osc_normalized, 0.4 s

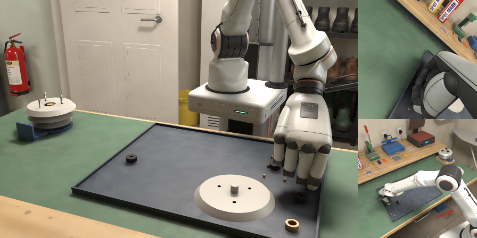R 619 423 838, 0 0 -100, 98 22 0, 0, tips 24 49 155, 26 79 157, 9 61 104, -14 58 93, -30 56 84. Base. Camera 1359 528 1263, -81 -46 -36, -50 87 0

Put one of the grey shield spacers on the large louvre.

[-0.002, -0.148, 0.201, -0.001, 0.002, -0.057, 1.00, 0.006, 0.015, -0.004, 0.006, -0.015, 0.001, 0.006, -0.004, -0.039, 0.000, 0.000, -0.028, 0.003, 0.007, -0.020, 0.000, 0.000, 0.000]
